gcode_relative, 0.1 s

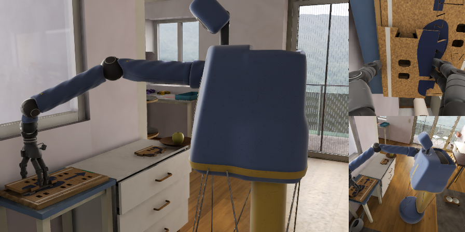R 959 32 60, -1 0 -100, -94 33 1, 124, tips 0 -75 177, 15 72 178, -15 72 178. Base. Camera -105 1417 653, 25 -95 -18, -97 -25 -1

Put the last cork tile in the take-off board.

G91 G1 X1.0 Y0.2 Z-1.0 A0.0 B0.0 C0.0 S109.8
